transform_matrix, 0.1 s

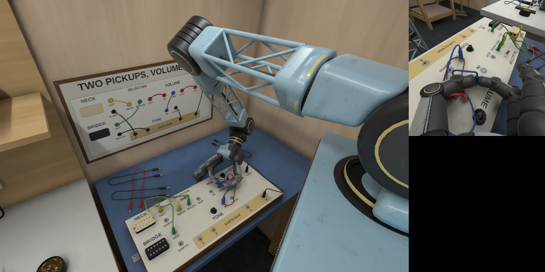R 447 -191 57, -10 84 -53, 99 15 6, 2, tips 0 -15 160, 30 95 177, 0 11 162, -30 95 176. Base. Camera 182 341 724, 44 -68 -59, -84 -55 2
matrix: -0.133 0.986 -0.097 0.447 0.520 0.152 0.840 -0.191 0.844 0.061 -0.533 0.057; gripper: 0.002; thumb: 0.000 -0.015 0.160; index: 0.030 0.095 0.177; middle: 0.000 0.011 0.162; ring: -0.030 0.095 0.176
base: 0.000 0.000 0.000

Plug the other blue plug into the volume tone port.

matrix: -0.138 0.986 -0.093 0.449 0.527 0.153 0.836 -0.193 0.839 0.066 -0.541 0.052; gripper: 0.000; thumb: 0.000 0.007 0.144; middle: 0.000 -0.020 0.138
